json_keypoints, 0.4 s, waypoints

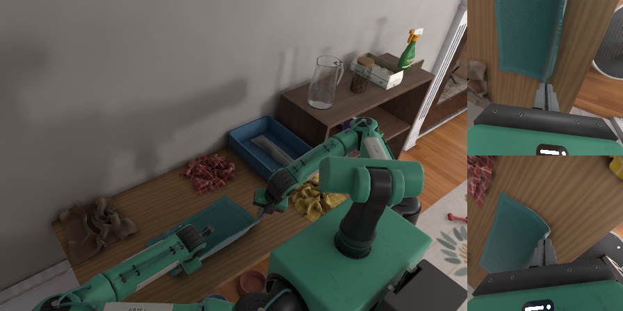R 456 -132 92, 29 8 -95, -67 -69 -26, 3. L 450 212 92, 31 -1 -95, -95 1 -31, 3. Base. Camera -157 535 1158, 57 -49 -66, -62 -78 4
{"right": {"points": [421.4, -142.3, 206.2, 464.1, -124.6, 94.9, 448.7, -140.4, 88.8]}, "left": {"points": [413.3, 213.6, 206.0, 438.9, 212.1, 88.2, 461.1, 211.8, 95.3]}, "base": [0.0, 0.0, 0.000]}

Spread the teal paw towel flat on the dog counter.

{"right": {"points": [401.6, -148.3, 176.2, 442.3, -123.8, 65.3, 425.3, -141.1, 58.1]}, "left": {"points": [388.6, 216.0, 177.0, 412.9, 214.4, 58.8, 437.7, 214.2, 66.8]}}
